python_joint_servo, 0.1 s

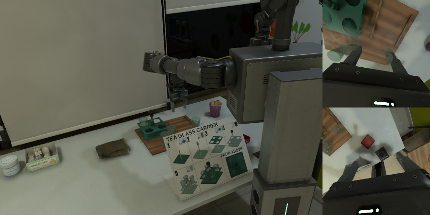R joints 151 7 -123 122 -38 41 -155, 380 -72 491, 0 0 -100, 0 -100 0, 110. L joints 88 42 -108 89 -71 -2 -16, 542 350 173, 1 1 -100, 44 -90 0, 78. Torso joints 817. Base. Camera -916 509 913, 90 -3 -44, -7 -100 -7
right.servo_j([2.641, 0.131, -2.146, 2.123, -0.662, 0.713, -2.697])
right.gripper.move(0.110)
left.servo_j([1.541, 0.734, -1.879, 1.560, -1.242, -0.028, -0.286])
left.gripper.move(0.078)
torso.move(0.817)
base.move(0.000, 0.000, 0.000)

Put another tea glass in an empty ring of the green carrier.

left.servo_j([1.507, 0.651, -1.850, 1.609, -1.252, -0.068, -0.159])
